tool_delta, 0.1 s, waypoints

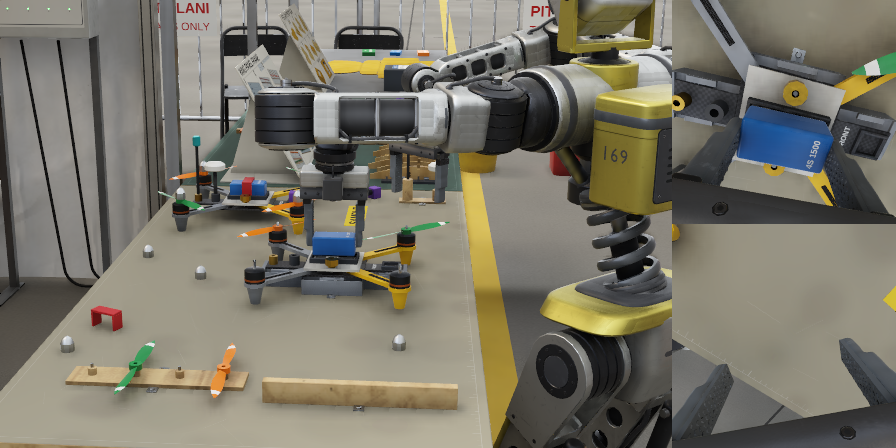R 156 525 2010, 0 100 1, -71 -1 70, 96. L -2 540 1750, 0 100 0, 100 0 -8, 70. Base. Camera 619, 0 28 96, 100 0 0

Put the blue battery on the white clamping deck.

R500500500500500499500 L500501512499500500490 B500500500
